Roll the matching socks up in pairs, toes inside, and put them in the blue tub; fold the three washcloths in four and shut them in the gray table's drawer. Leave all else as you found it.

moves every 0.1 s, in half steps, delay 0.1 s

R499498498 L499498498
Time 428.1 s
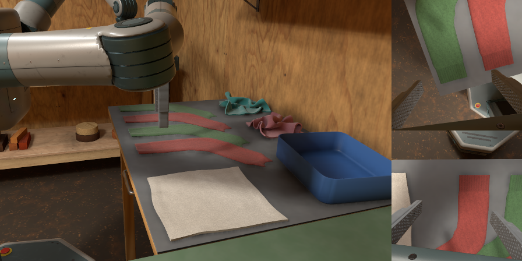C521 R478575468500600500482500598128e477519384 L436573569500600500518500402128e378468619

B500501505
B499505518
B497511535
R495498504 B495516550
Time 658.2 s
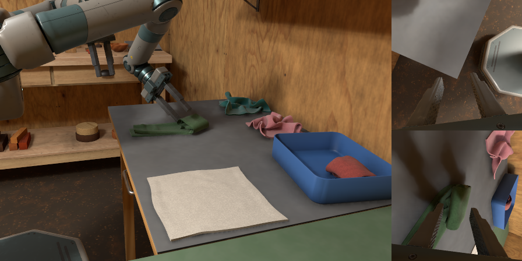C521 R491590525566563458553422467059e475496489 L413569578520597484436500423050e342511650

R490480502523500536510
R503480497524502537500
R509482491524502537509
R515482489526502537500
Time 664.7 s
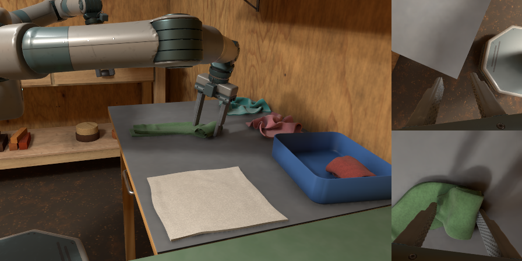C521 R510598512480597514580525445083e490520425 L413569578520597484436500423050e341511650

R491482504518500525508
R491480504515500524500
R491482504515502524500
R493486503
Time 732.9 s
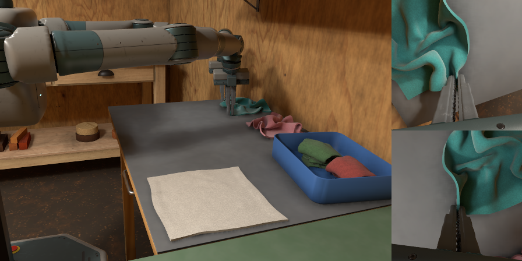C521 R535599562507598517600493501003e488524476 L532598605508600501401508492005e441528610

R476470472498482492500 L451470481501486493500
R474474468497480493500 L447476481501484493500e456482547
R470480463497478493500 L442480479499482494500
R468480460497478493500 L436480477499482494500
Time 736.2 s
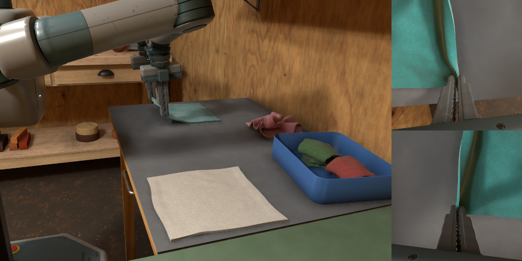C521 R471592528504599509594493532003e494501445 L454592577507600502406507467005e397521641

R411502464493498519500 L412500466493500519500
R416502466493498519500 L416500466495500518500
R440500475 L438500476495500513500
hold
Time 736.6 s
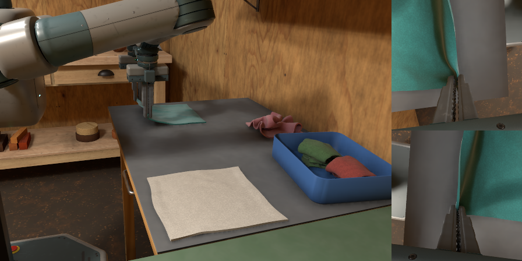C521 R457592523495600506594503533003e494502445 L441592572498600499406498467005e395521642

hold
hold
hold
R508478503 L510476502
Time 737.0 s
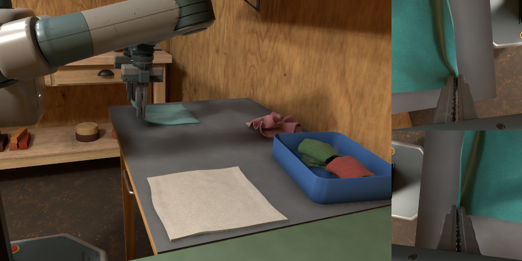C521 R455592522493600505594505533003e495503445 L438592571495600498406495467005e394521642

R519458507 L520456506
R532444512e493472490 L533442509501500502500
R539442513499500503500 L540442510
R544446515 L545446512500500504500
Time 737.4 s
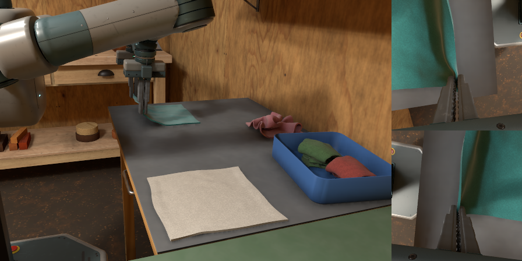C521 R458586524493600505594505533003e494499443 L442586572495600498406495467005e396518641

R550450517498500505500 L549450515
R554458517499500507500 L552458518498500505500e525478486
R557468518497500508500 L557468518499500507500
R559478519496500511500 L559478519498500510500
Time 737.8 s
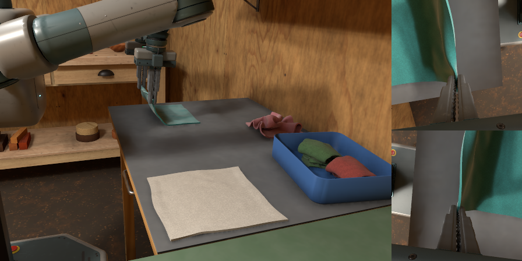C521 R466579527490599504594509533003e494498442 L450578575492600497406492467005e399514639

R562486520496498511500 L562486520497500512500
R562492520495498513500 L562492520495500513500
R562496520495498513500 L560496521495500513500
R559504519496498515500 L557504518495500513500
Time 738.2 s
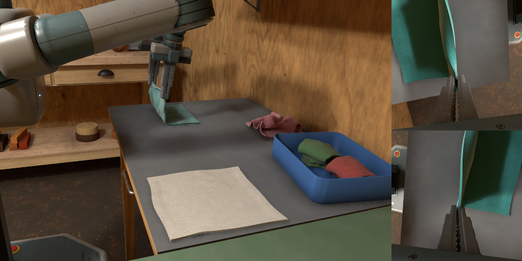C521 R477577530483599501593516533003e494502445 L460576578485599495407484468005e407514636

R557514518494500516500 L554512517496500515500
R552522518495500518500 L551522516495500518500
R549528515494500516500 L549526515495500518500
R543530513496498515500 L543530513494500516500e550520470
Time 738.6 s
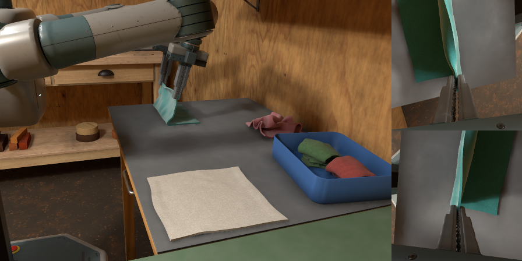C521 R486579534473596498591526533003e495509451 L469579581475597492409474468005e415517632

R538530511495498513500 L539530513495500513500e547514469
R535532510495498513500 L534532511497500512500e542518472
R530534508495498513500 L530532508497500512500
R528534507496500511500 L528534507498500510500
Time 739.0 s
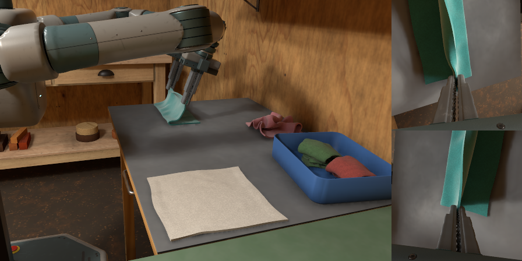C521 R493584536465594495588534533003e494516457 L476584584467594489411465469005e422520627

R523536507496500511500 L522534505498500510500
R520534504497500508500 L518534505497500508500
R515534504497500508500 L515534504497500508500
R512534503499500507500 L512534503499500507500
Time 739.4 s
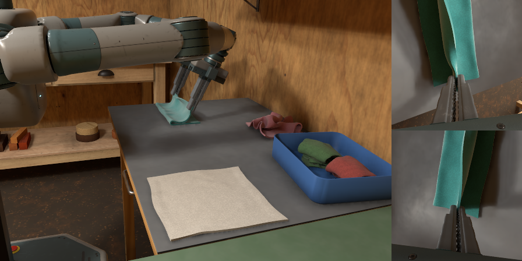C521 R497590537460591493586540532003e493522463 L480590585462591487414459470005e426524624

R509534500498500505500 L509532500499500507500
R506524499498498505500 L504522500
hold
hold
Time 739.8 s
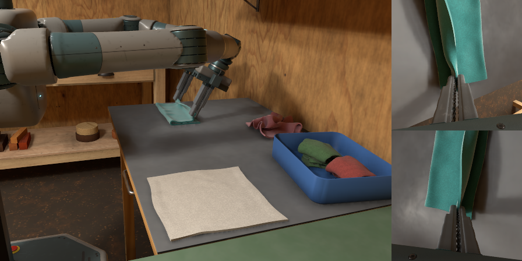C521 R499595538456590492584544532003e492526466 L482595586458590486415456470005e429527622

R497498497500500500500
hold
hold
hold
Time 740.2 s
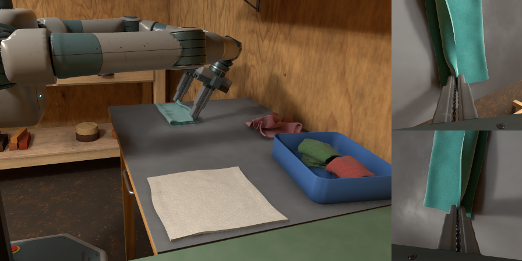C521 R499596538456590491584544532003e492527466 L482595586458590486415456470005e429527622

R496502495 L497502497
R493504494499500503500 L493504494499500503500
R490508493498500505500 L489508494498500505500
R490508493 L489508494
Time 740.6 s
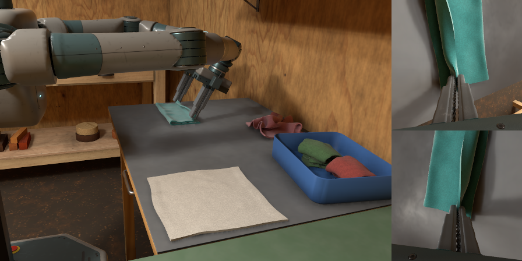C521 R498597538455589491583545532003e492527466 L481596585457589485416455471005e429528622

R491506495498500505500 L491506495
L494504496499500503500
L497500497
hold
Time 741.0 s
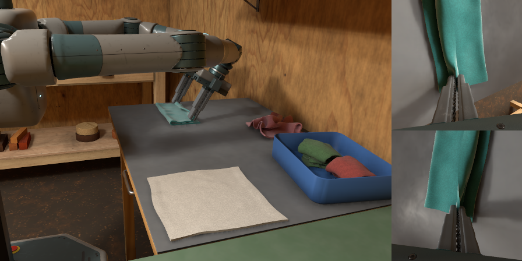C521 R497597537453588490582547532003e492528467 L480597585456588485417453471005e429529622

R498500496
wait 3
R497498495
hold
hold
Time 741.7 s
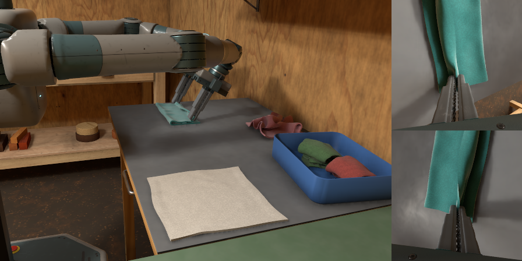C521 R497598537453588490582547532003e492529466 L480597585456588485417453471005e429529622

hold
R491498495500500500510 L491498495500500500504
R486498493500500500514 L486496493500500500513
R483496492 L483494492
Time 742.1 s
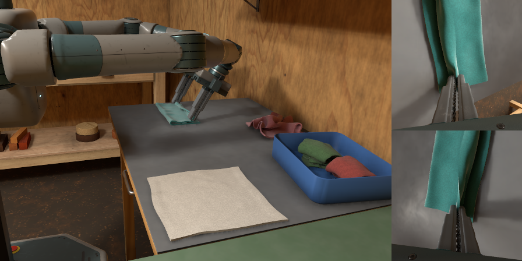C521 R497598537453588490582547532016e493528465 L480597585456588485417453471018e428529622

R485494492500500500508 L486492493500500500508
R490492493 L490492493
R493490494500500500506 L494490496500500500506
R497488497 L497488497
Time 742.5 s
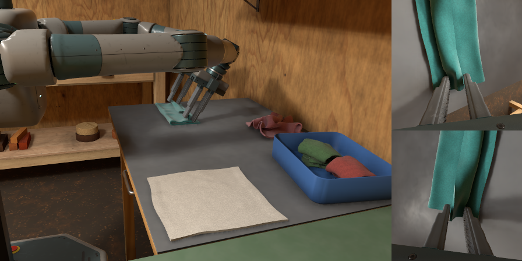C521 R495597536453588490582547532031e493528464 L478597584456588484417453471032e427528623

R501486497 L502486499
R510482502 L512482501e514486487
R520478506502500499506 L522478505500500500504e522488481
R528472507 L530472508e526482475
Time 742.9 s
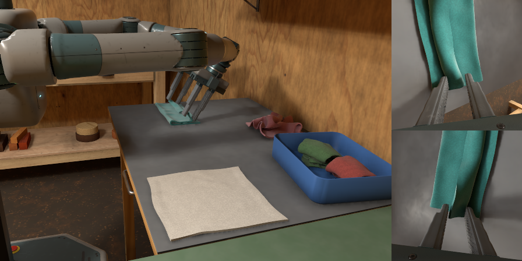C521 R496595536453588490582547532037e493526465 L478595584456588484417453471036e428526622

R531466505e486486535 L533466509e529476473
R530460504500500500500 L531460510e528462469
R529448502500500500503 L530448508502500499504e526460470
R529442495 L528440507e527450468
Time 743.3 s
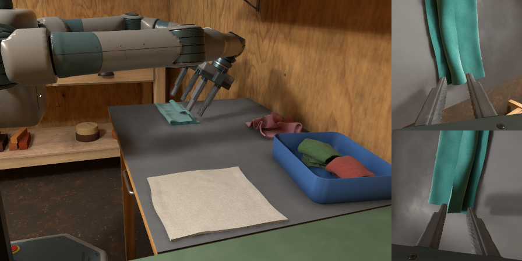C521 R501590538453588491582547532040e491523469 L484589586455588484417453471040e432521619

R525438493 L526436508e522450468
R516452492 L520452504
R508472494 L510472502
hold
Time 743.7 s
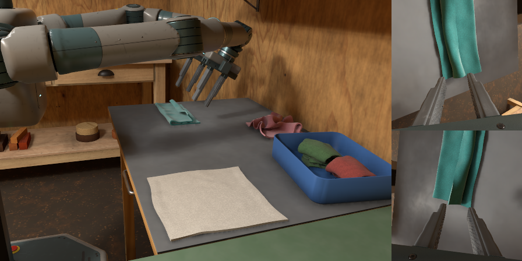C521 R505581537453588491582547532040e490520472 L488581588456588484417453471040e434514615

hold
hold
hold
hold
R486502498503500488492 L480492509503500492500
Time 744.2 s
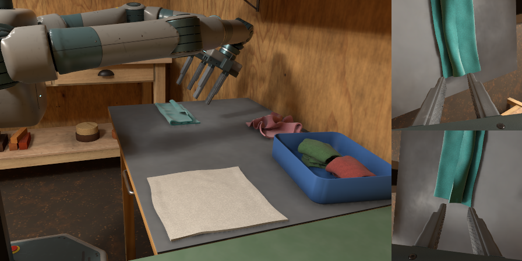C521 R506580537453588491582547532040e489519472 L488580588456588485417453471040e434514615

R474504497507502477485 L464486521505500487500
R463506497512502468500 L448482531507500481500
R457506498513502465492 L443480533508500479500
R458508500514502465500 L443482533508500479500
